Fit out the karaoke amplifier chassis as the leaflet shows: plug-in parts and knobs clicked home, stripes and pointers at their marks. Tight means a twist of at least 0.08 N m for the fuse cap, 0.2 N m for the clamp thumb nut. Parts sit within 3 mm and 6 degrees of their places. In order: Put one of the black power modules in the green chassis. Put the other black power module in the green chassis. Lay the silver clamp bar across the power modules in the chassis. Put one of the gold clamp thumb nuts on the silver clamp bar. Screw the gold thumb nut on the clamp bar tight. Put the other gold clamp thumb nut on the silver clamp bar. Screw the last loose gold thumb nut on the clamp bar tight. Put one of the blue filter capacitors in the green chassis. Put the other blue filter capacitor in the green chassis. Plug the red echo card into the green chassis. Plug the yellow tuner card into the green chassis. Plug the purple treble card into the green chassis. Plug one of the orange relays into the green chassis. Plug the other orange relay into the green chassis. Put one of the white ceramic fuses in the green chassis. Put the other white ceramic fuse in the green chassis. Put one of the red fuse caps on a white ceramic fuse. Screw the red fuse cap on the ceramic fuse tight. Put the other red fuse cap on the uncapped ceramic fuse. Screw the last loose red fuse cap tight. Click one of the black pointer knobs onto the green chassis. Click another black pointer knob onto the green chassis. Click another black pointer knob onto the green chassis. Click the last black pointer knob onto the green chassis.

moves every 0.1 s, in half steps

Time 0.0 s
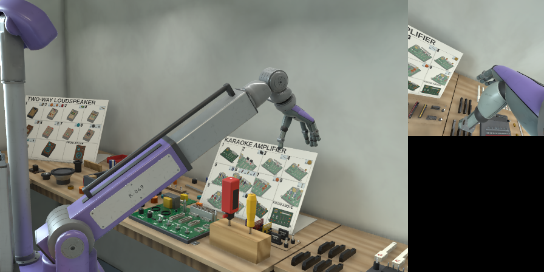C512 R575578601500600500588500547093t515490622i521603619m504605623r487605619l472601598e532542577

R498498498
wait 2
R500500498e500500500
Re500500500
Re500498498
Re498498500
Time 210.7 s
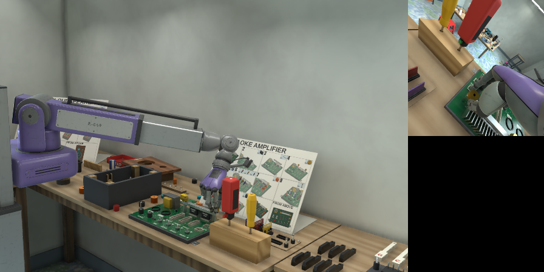C512 R515643630501600500448501414018t514530622i524563623m507562623r493528565l483531557e503589653

R500498500500550502500
hold
hold
hold
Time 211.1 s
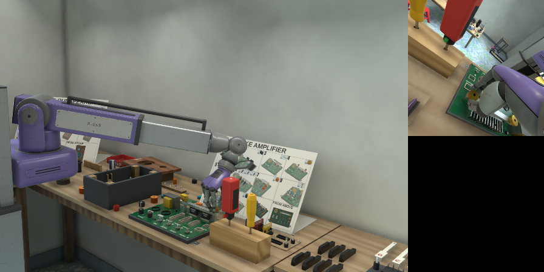C512 R515643630500600500426500433018t514530622i524563623m507562623r493528565l483531557e508589650

Rt503511497i499495499m499495498l501500500
R500498500500498500500t501502500i500499500m500499500r500500499l501500500
R500498500500494500500t500499500i500501500m500501500r500500501l500500501
R498498500500488500500r500500501l500500501
R498500500500468500500t500499499i500501500m500501499r499500500
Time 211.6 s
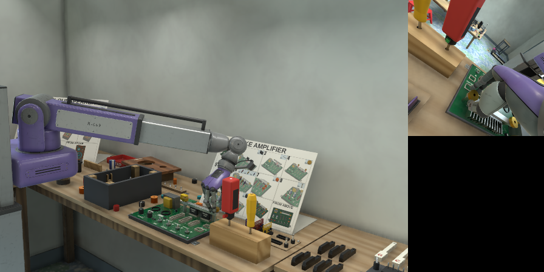C512 R515643630500600500429500430021t514528622i524564623m507564623r493528565l483531557e508589651

R500500500500444500500t500499500r500500499
R500498500500418500500t500496500i500504500m500504500
R498498500500400500500t500496500i500507499m500507500r500500503l500501504
R498498500500392500500t501498500i500505500r499501506l500500505
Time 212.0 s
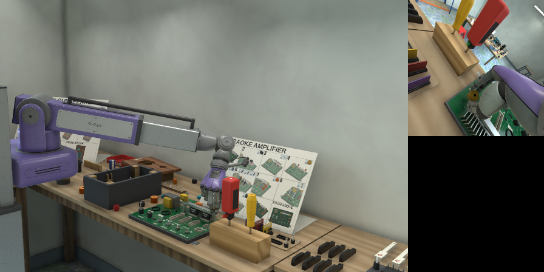C512 R515644630499600501472500404028t514525622i524568623m506568623r493528566l483531558e495589655

R498498500500390498500m500503500l499501510
R498498500500388498500r499503507
R496498500500388498500m500499500
R496498502500390498500r500502504
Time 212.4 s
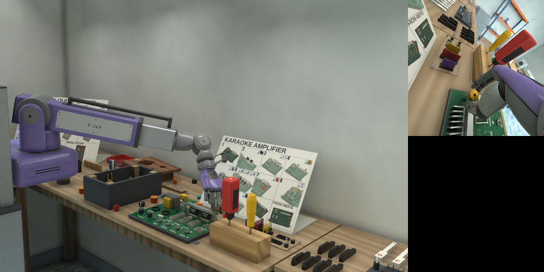C512 R515644630498600500539501408031t515525622i524571623m506571623r492530574l482532566e475588651

R498498500502392496500r500501503l500501502
R498498500502394496500l500501502
R498498498502396496500l500500503
R498498498502398498500l500500502
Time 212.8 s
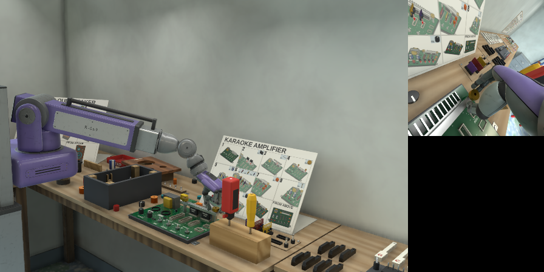C512 R515644630499600499595501467031t515525622i524571623m506570623r492532578l482532569e464588638

R500496498502400498500
R500496498502398498500
R500498498504394498500
R502498498504388500500
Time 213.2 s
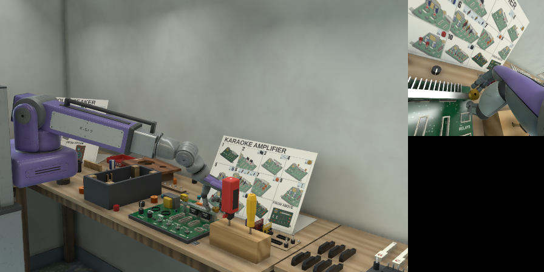C512 R515644630499600498593501537031t515525622i524571623m506570623r492532578l482532570e466588622

R502496500504388500500
R502496500504402500500
R500498500504420500500
R500498500504448502500
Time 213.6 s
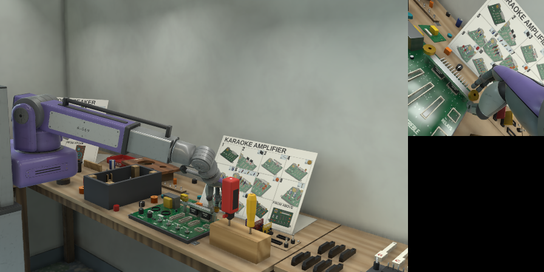C512 R515643630501600499554501584031t515525622i524571623m506570623r492532578l482532570e481588611

R500498500502476502500
hold
R498498500
hold
Rt500502500i500495500m500498500
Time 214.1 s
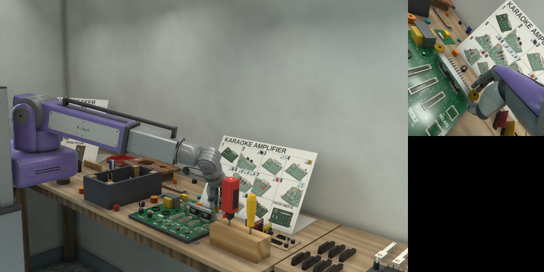C512 R515643630500600500539500592031t515525622i524571623m506570623r492532578l482532570e484589610

Rt500505500i500492500m500495500
Ri500492499m500495500
R500500502500502500500t500505500i500493499m500495500
Rt500504500i500499500m500495500
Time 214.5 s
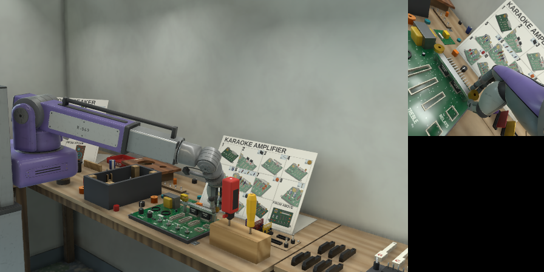C512 R515643630500600500539500592021t515529622i524564623m506566623r492532578l482532570e484589610

R498498500t500502499i499499500m500498499
R498498500500502500500t501508497i499496499m500497498r500499497l501500499
R498500500500506500500t501511496i499494498m499495497r500499496l502499496
R500498500500514500500t501510497i499494499r500499496
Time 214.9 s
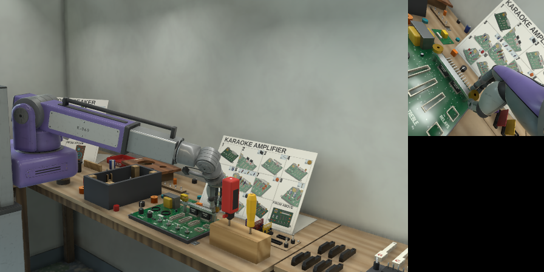C512 R515644630500600500542500591018t515531622i524563623m506565623r492531577l482532569e483589610

R500498500500538500500t501510497m500494498r500499496l502499496
R500498500500564500500i499494499r500499496l501499496
R498498500500588500500r500499496l501499496
R498500500498602500500t501511497r500499496l501499496
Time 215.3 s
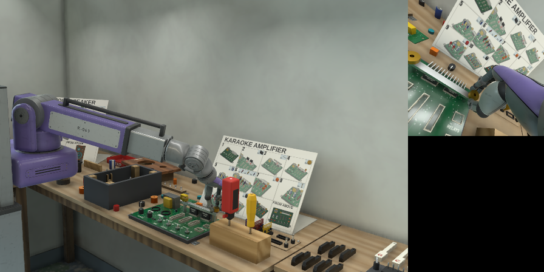C512 R515644630499600500579501561018t515531622i524562623m507565623r492530572l484530562e474588615

R498500500498608498500t502512496i499494499m499493498r500499496l501500497
R498498500498608498500t502513495i499493498m499492497r500499496l501500497
R498498500498604498500t502514495i499492498r500499496
R500498500498602500500t502513496m500491497r500499496l500500498
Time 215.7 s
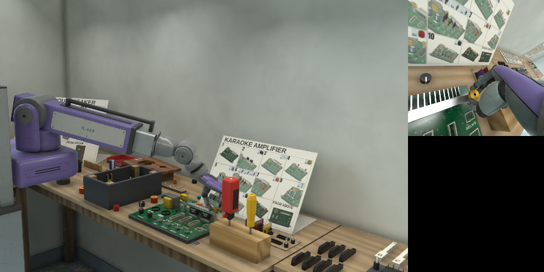C512 R515644630499600501600501500017t515532621i524563623m506565623r492529568l484530559e463588629

R500498500498602500500r500500496l500501499
R500498500496604500500l500501499
R500500500496606500500
R500500498496608500500i498492498r500500497
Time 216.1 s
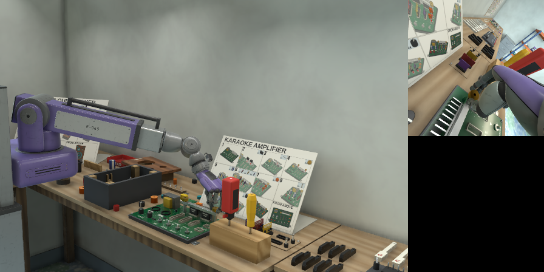C512 R515644630500600501569501427017t515531622i525562623m507564623r492529565l483531557e467588645

R500498498498610502500
R500498498498610502500
R498498498498612502500
R498498500498610502500
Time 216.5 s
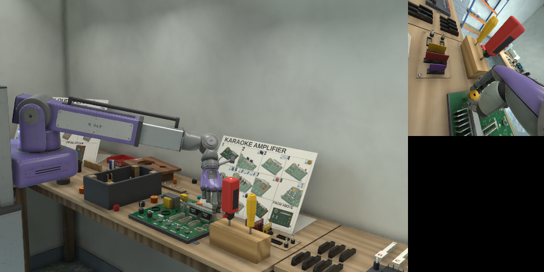C512 R515644630501600501500501400018t515530622i524562623m507564623r492528564l483531557e484588655

R498498500500610504500
R498498498500610504500
R498498498500596504500
R498498500500574504500
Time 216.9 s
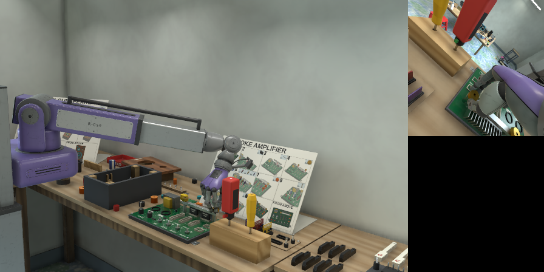C512 R515644630501600500436500424017t515530622i524562623m507564623r492528564l483531557e504589653

R498498500502544502500
R498498500502520502500t501513496i499494499m499494498
R498498500t501510497i499496499m499495498
hold
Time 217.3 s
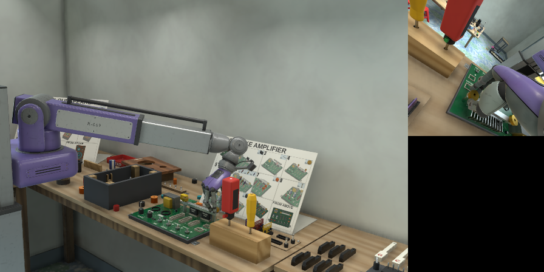C512 R515644630500600500425500433018t515530622i524562623m506564623r492528564l483531557e509589650

hold
Rt501507498i499497499m500497499r500500499
R498498500500498500500t500501500i500499500m500499500r500500499
R498498500500494500500t500499500i500501500m500501500r499500500
R498498500500488500500r499500500
R500500500500468500500i500501500m500501500r500500499
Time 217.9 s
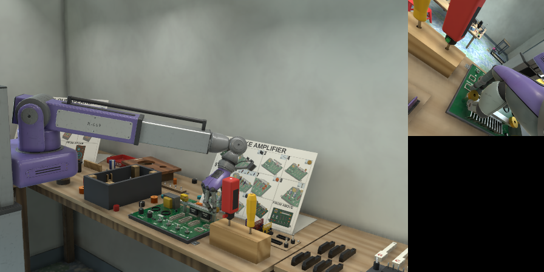C512 R515644630500600501428500430021t515528622i524563623m506565623r492528565l483531557e508589651

R500500500500444500500t500499500i500501500m500502500r500500499
R498498502500418498500t500496500i500504500m500504500
R498498500500400498500t500495500i500509500m500504500r500501504l500500502
R498498500498390498500i500506500m500503500r499501506l499500508
